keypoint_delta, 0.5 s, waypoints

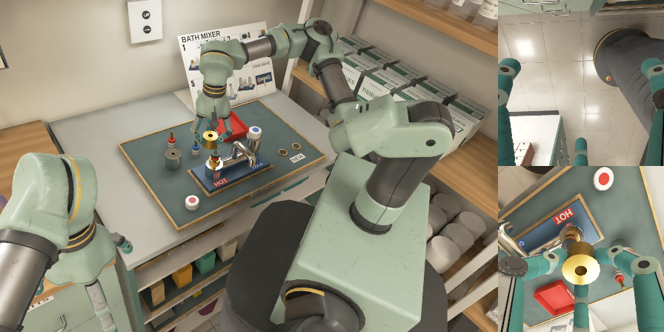R -22 626 746, 0 100 0, -92 0 40, 36, tips 0 -26 146, 23 12 146, -22 13 146. L -174 547 250, 0 100 0, 42 0 91, 142, tips 0 82 147, 71 -41 147, -71 -41 147. Base. Camera 818, 10 69 71, 99 -14 0

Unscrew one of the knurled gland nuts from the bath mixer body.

R420624460481500498518500501t500515493i482490492m516488492 L498501500 B500500500
